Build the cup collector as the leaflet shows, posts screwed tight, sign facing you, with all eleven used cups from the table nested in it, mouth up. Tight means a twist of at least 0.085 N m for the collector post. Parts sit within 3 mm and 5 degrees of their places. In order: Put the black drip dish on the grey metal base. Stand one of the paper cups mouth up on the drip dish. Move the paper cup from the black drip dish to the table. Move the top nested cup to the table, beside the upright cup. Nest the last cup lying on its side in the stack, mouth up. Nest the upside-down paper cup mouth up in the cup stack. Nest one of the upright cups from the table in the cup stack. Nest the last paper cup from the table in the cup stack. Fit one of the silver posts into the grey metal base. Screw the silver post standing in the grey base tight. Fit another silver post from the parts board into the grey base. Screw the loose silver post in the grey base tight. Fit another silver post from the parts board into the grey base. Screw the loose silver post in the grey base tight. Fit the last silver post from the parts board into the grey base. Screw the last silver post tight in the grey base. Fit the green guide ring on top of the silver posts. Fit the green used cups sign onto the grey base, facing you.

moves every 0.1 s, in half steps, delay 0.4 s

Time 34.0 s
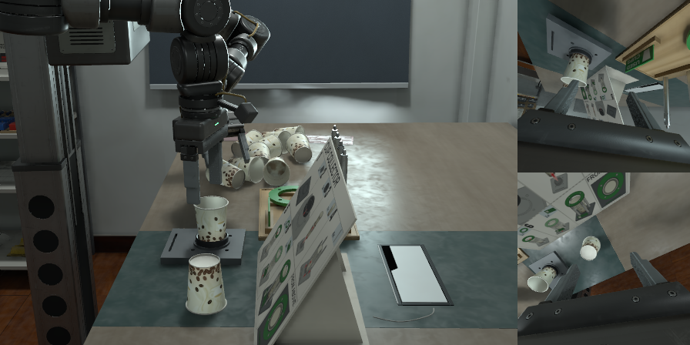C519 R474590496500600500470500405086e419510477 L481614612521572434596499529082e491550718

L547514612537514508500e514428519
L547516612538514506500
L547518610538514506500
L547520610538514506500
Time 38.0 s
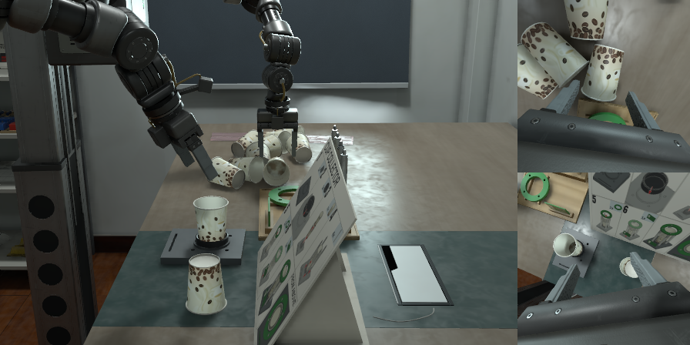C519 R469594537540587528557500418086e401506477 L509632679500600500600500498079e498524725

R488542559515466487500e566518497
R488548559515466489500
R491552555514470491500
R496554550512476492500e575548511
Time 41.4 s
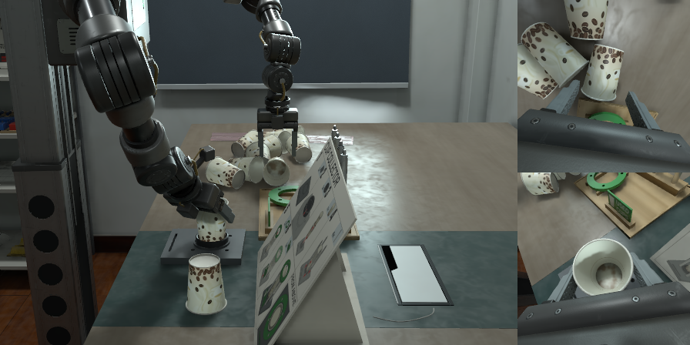C519 R471633574533570563589499454080e444538487 L509632679500600500600500498079e498524725

R500500500500500500497
hold
R500500500500500500497
hold
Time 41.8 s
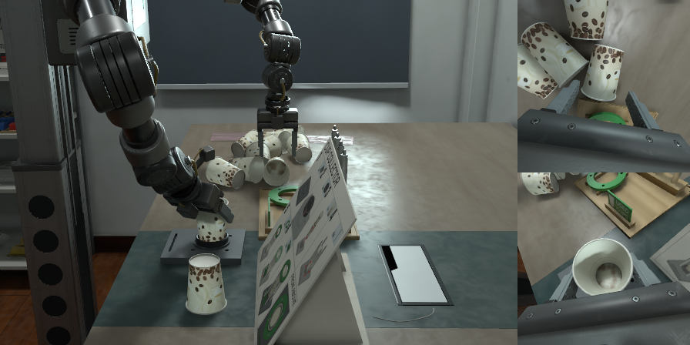C519 R471633574533570563589500454076e444538487 L509632679500600500600500498079e498524725

hold
hold
hold
R500500500500500500497
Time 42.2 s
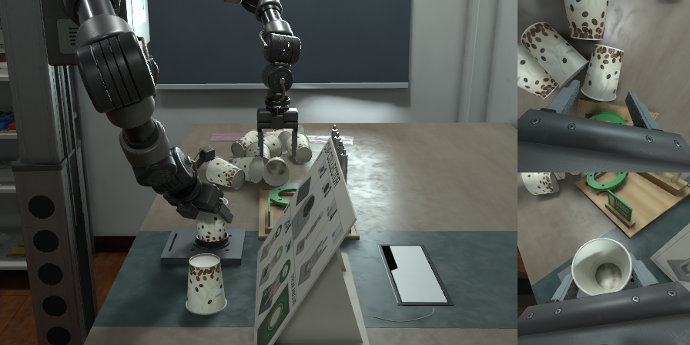C519 R471633574533570563589500454072e444538487 L509632679500600500600500498079e498524725

R500500500500500500496
hold
hold
hold
R500494502
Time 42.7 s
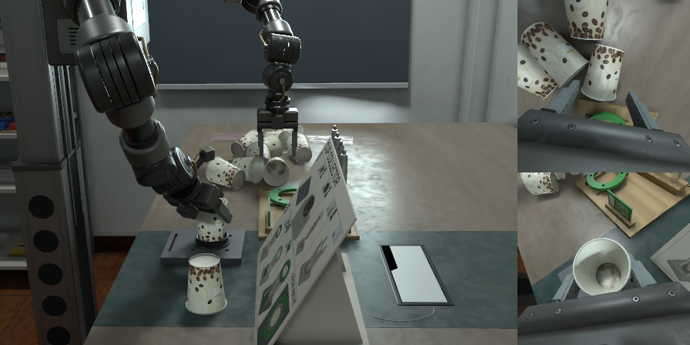C519 R471633574533570564589500454069e444538487 L509632679500600500600500498079e498524725

R500486502
R500474500498500500497
R500464500500500500496
R502458500500500500509
R500460500500500500497
R500470500
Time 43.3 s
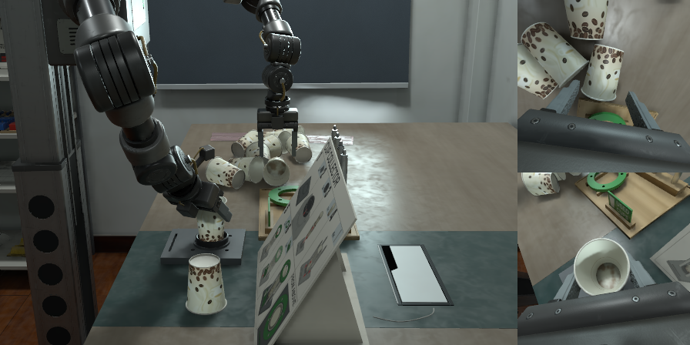C519 R471632574533570563589500454067e444537486 L509632679500600500600500498079e498524725

R500480500
hold
hold
hold
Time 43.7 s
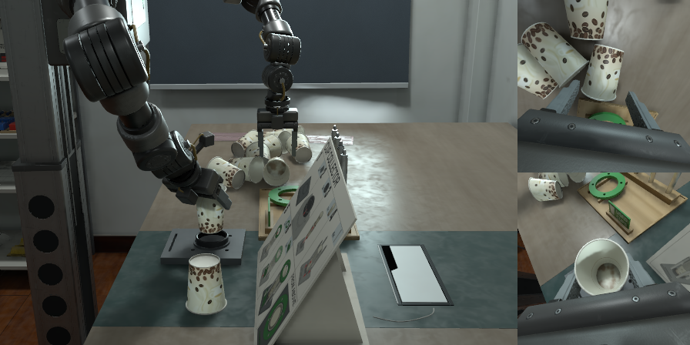C519 R471623574533570563589499454066e440531484 L509632679500600500600500498079e498524725

hold
hold
R499492494500502500500
R499482484500504500500
R497466463500506500500
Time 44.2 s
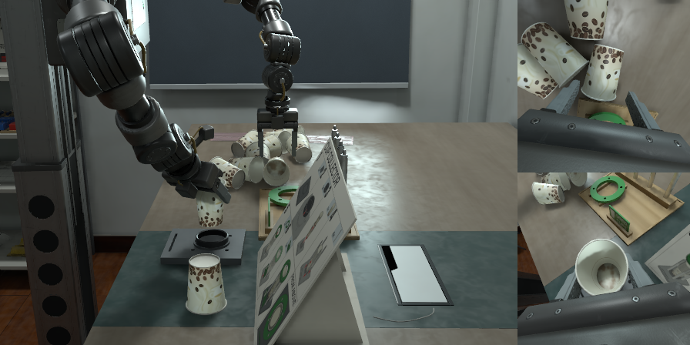C519 R471622574533570563589499454064e440531483 L509632679500600500600500498079e498524725

R497456446500510498500
R497452426500512498500
R495454413502514498500
R496464401502514500500
R495478397500514500500
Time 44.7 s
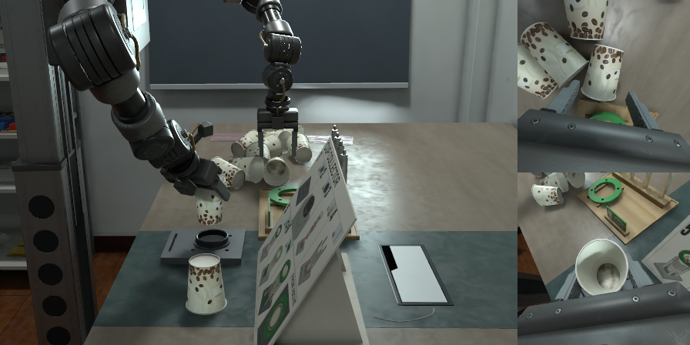C519 R471617569535570562587499451064e432524480 L509632679500600500600500498079e498524725

R497488393500514498500
R496496391500516498500e439464500 Le500500500
R496498391500516500500
R493500393500514500500
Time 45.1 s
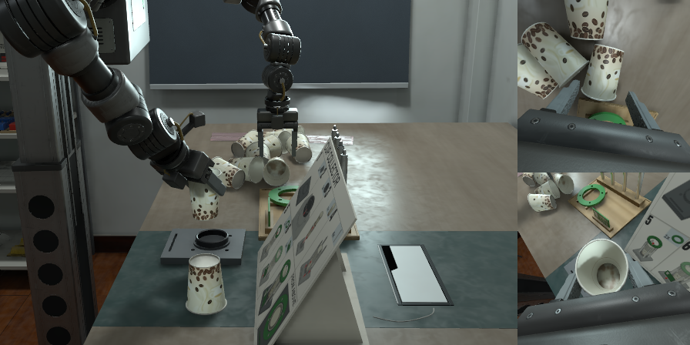C519 R470609553541570559583499444064e419513477 L509632679500600500600500498079e498524725

R494500391500514498500
R496502391500516498500
R495506393500516498500
R495512395500514500500e492504500
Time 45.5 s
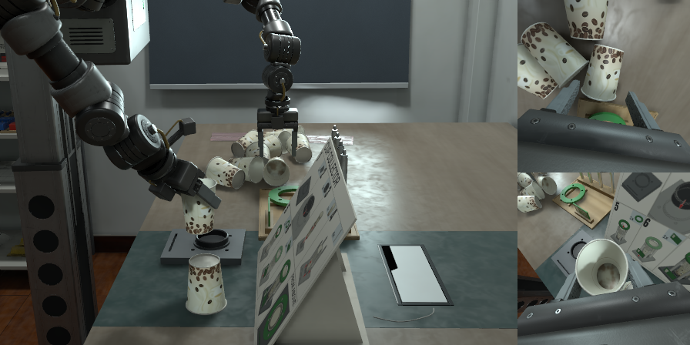C519 R469608528548569554576499435064e405504477 L509632679500600500600500498079e498524725

R494528399500514500500e504516499
R497542405500516498500e531530496
R499560416500516498500e571546494
R497574424498516500500
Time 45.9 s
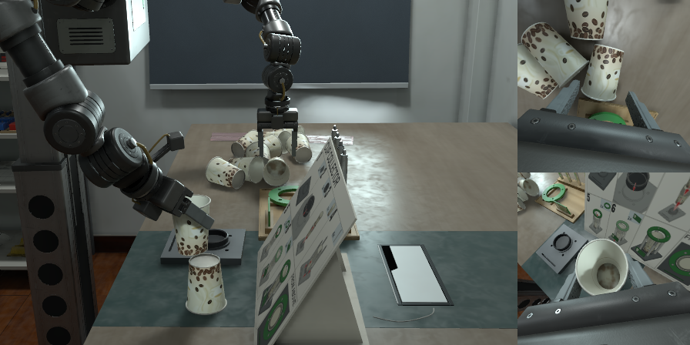C519 R468608509553568550569498428064e402502477 L509632679500600500600500498079e498524725

R498576440498514500500e592584509
R501568455498512498500e569590514
R497552473500508498500
R497534485500506498500
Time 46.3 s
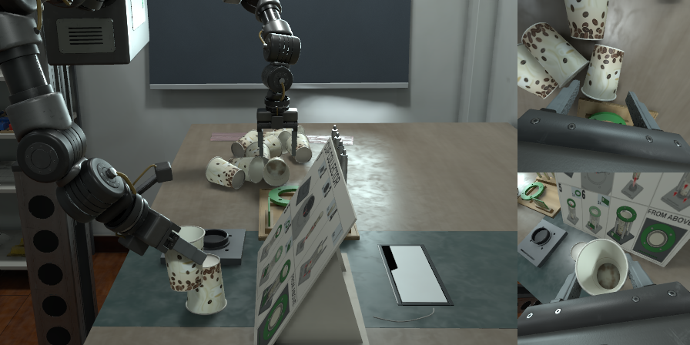C519 R467618487559568544561499421064e414512476 L509632679500600500600500498079e498524725

R499516494
hold
R500502500500502500500
hold
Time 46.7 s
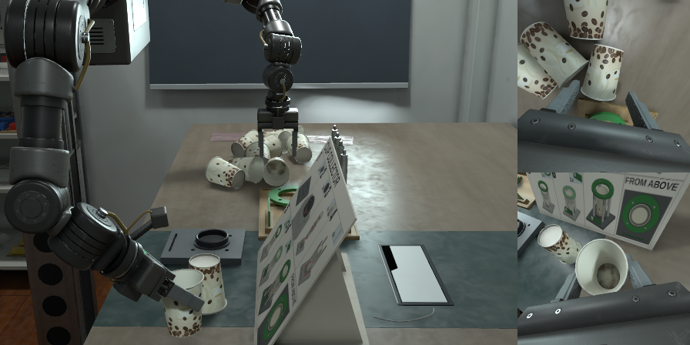C519 R467629479561568540556498417064e423524478 L509632679500600500600500498079e498524725

hold
R500502502
R500508502
R500514500
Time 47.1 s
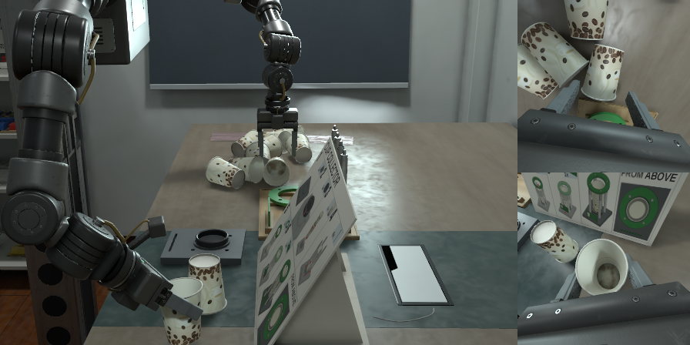C519 R467631478563568539554498416064e424528479 L509632679500600500600500498079e498524725

R500520498500502500500e497522505
R500520500e495522505
R498518502e495518505
R500512502e497512504
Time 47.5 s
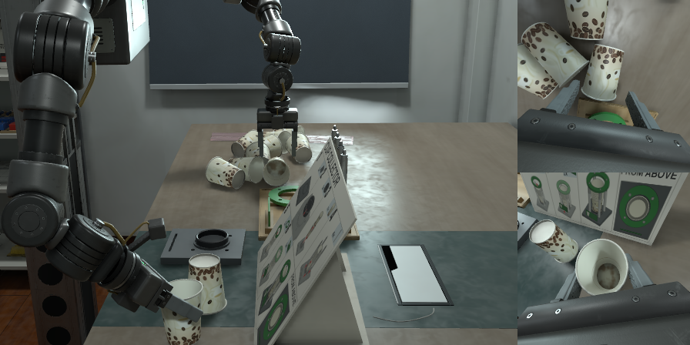C519 R467633478563568539554498416064e424529479 L509632679500600500600500498079e498524725

R500508500500500500528e495506503
hold
hold
hold
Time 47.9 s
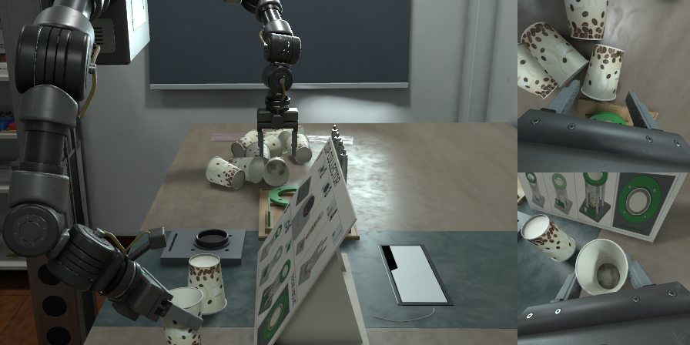C519 R467636478563568538553498415064e423533481 L509632679500600500600500498079e498524725

hold
hold
hold
hold
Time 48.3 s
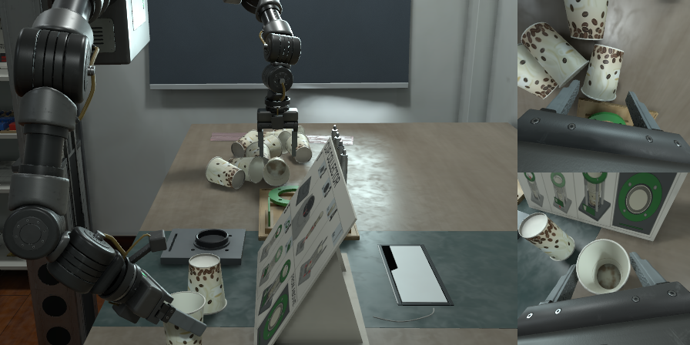C519 R467637478563568538553498415092e423534481 L509632679500600500600500498079e498524725

R495490497
R487478493
R478460487
R471440484
R465422481
R465410481
R473412484
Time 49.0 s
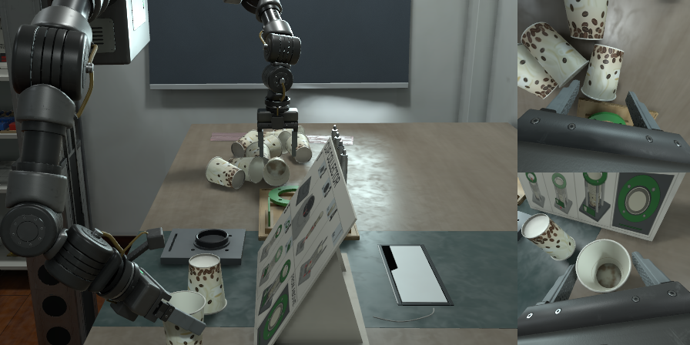C519 R466634477563568538553498415092e421530480 L509632679500600500600500498079e498524725

R478422487
R487442491
R491462494
R496482497
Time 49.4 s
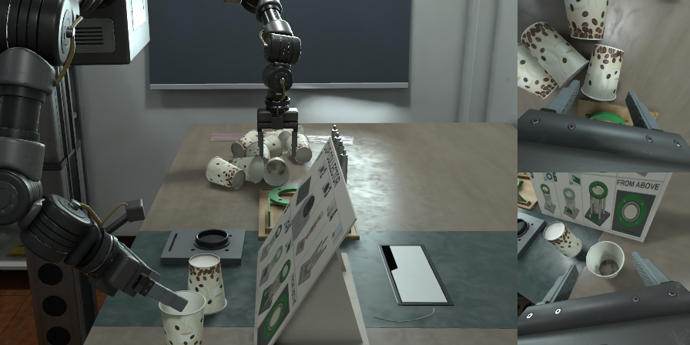C519 R459618473563568538553498415092e415513477 L509632679500600500600500498079e498524725

hold
hold
hold
R500500502 L500506500
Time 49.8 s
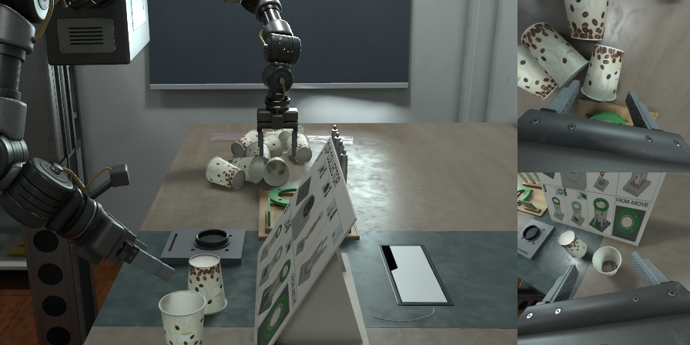C519 R456608472563568538553498415092e412505476 L509632679500600500600500498079e498524725

L498514500
L498528500500502500500
L498538500
L500546500
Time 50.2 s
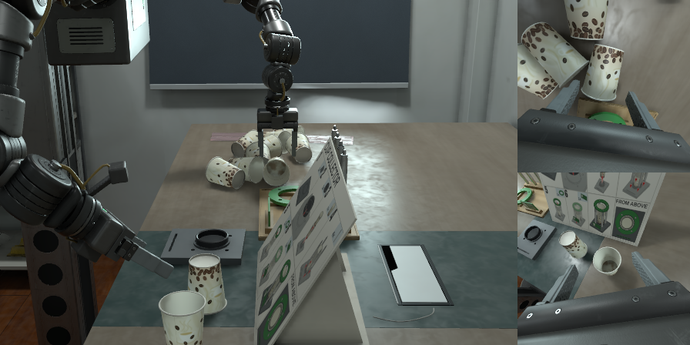C519 R456608472563567538553498415092e412504476 L509632679500600500600500498079e498524725

L500546500500500500497
L500540502
L498532500500500500497
L500520500
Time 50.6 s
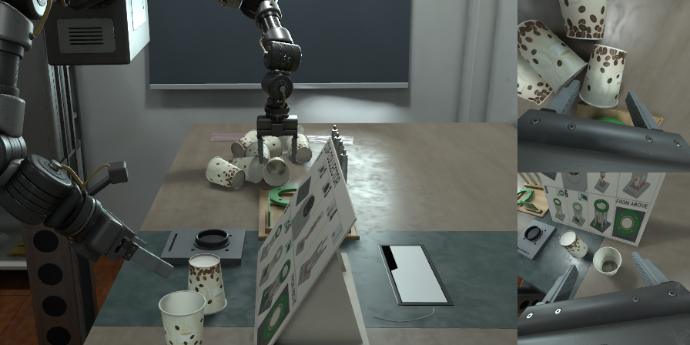C519 R456608472563567538553498415092e412504476 L509638678500600500600500497079e498528724

L498512500
hold
L500502500
hold
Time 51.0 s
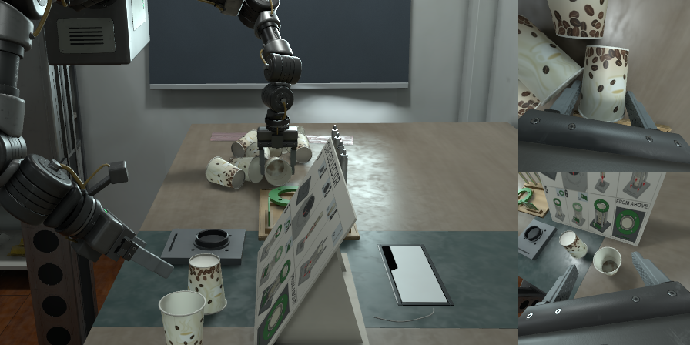C519 R456608472563568538553498415092e412504476 L509646678500600500600500497073e497534722

L500500500500500500497
L500500500500500500496
hold
hold
hold
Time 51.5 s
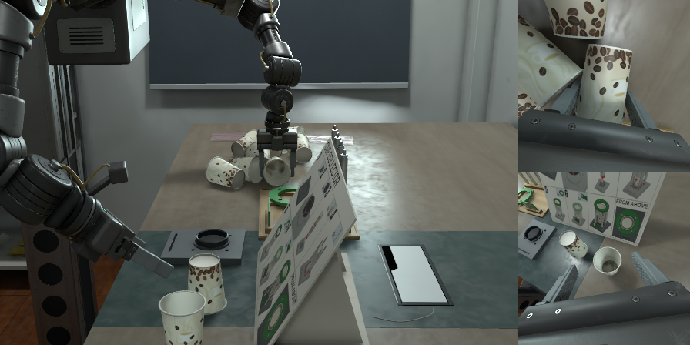C519 R456608472563568538553498415092e412504476 L509647678500600500600500497073e496535721

L500500502500500500497
L500500502500500500496
hold
hold
L500492500
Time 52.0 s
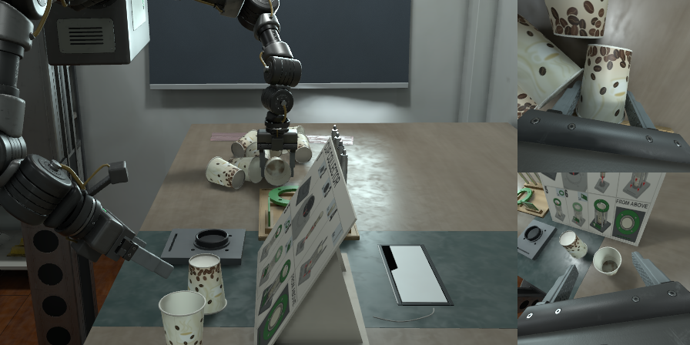C519 R456608472563567538553498415092e412504476 L509647678500600500600500497068e496535721

L500482500
L500466500500500500497
L500454500500500500496
L500446500500500500509
L500448500500500500497
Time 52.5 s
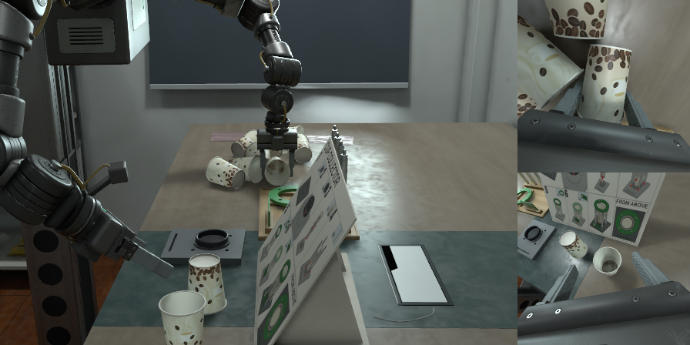C519 R456608472563567538553498415092e412504476 L509647678500600500600500497066e496535722

L500460500
L500474500
L500488500500500502496
L500496500500500502509
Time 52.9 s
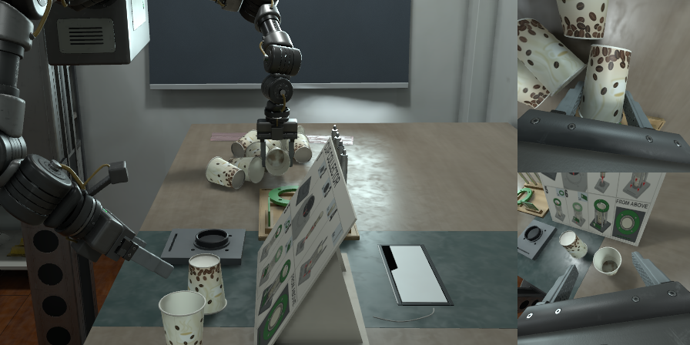C519 R456608472563567538553498415092e412504476 L509637678500600500600500497063e498527725

L500500500500500500497
hold
hold
hold
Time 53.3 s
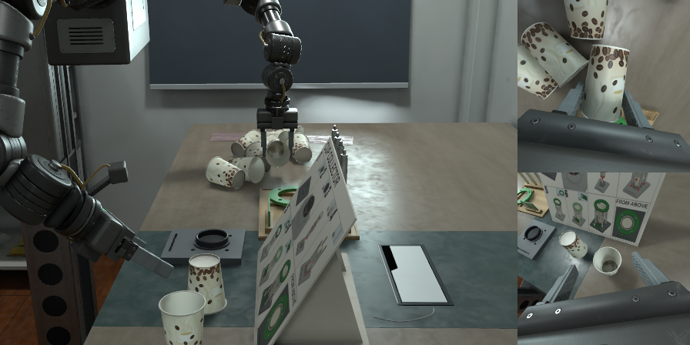C519 R456608472563567538553498415092e412504476 L509632678500600500600500497061e498525726

hold
L496494491496500501500
L490486478492498500500
L482474458484494499500
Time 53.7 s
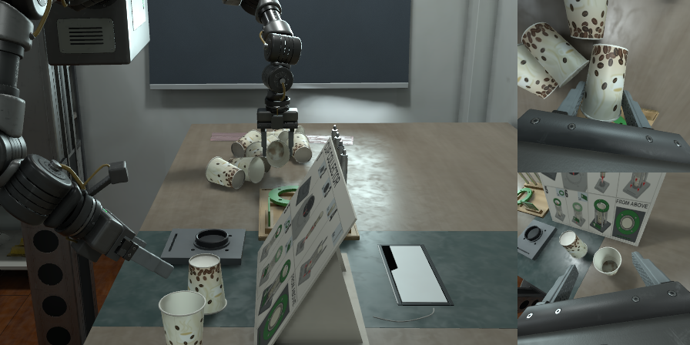C519 R456608472563567538553498415092e412504476 L509632678500600500600500497060e498525726

L476464438478492500500e497492516
L470456418470490498500e497494516
L466452405466490497500e495502513
L463454401464490499500e493514513
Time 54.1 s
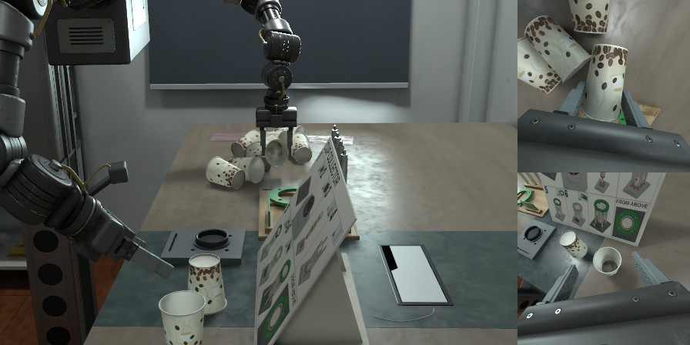C519 R456608472563568538553498415092e412504476 L508630675500600496600500498059e498525726

L463458401462490496500e492522509
L464464399462488496500
L464468399462488494500
L464476399462488494500
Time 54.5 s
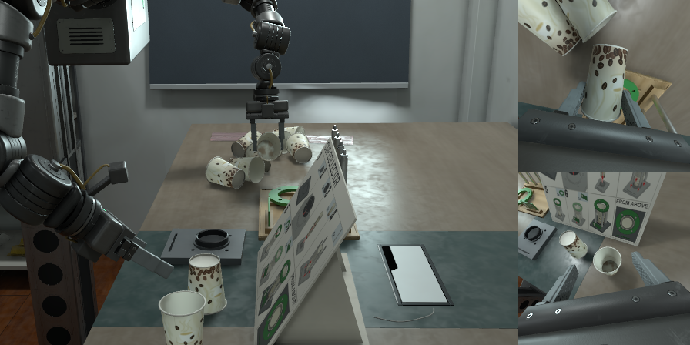C519 R456608472563567538553498415092e412504476 L501620656503596473600499506059e497525730

L463480401463488492500
L465486403463488490500e478574485
L465488401463488490500
L465492401463488490500
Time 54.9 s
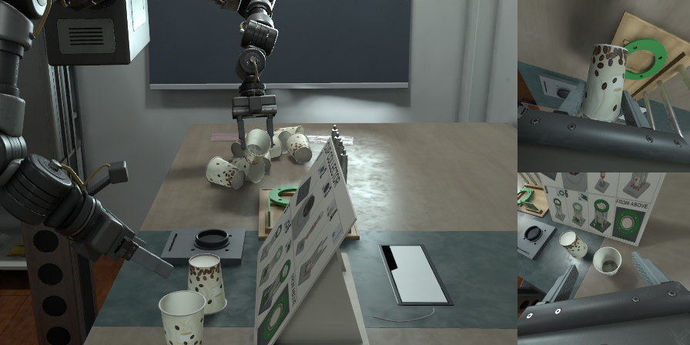C519 R456608472563567538553498415092e412504476 L493614635509586449599498515059e495533729

L465494403464488488500
L465496403464488487500e438612465
L465500403464488487500e428610453
L466508405464488487500e418610442
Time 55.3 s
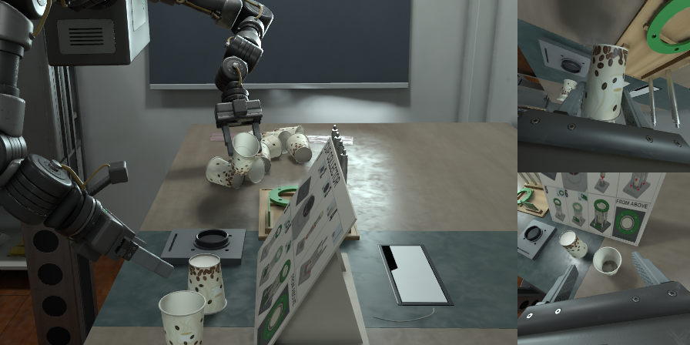C519 R456608472563568538553498415092e412504476 L487611617518572433597497523059e492545726

L466518407466486485500e410606433
L465530409467486483500e404598419
L467538412467486483500e401582413
L471544423471488484500
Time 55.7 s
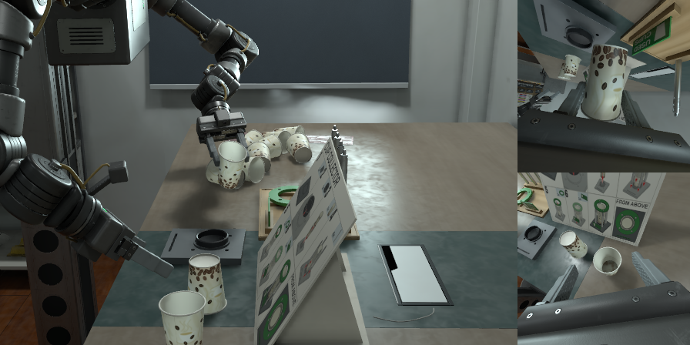C519 R456608472563568538553498415092e412504476 L479611595530549418595496532059e476571716

L474542436476490487500
L481534455484492491500
L486522471489496492500
L493512486495498495500
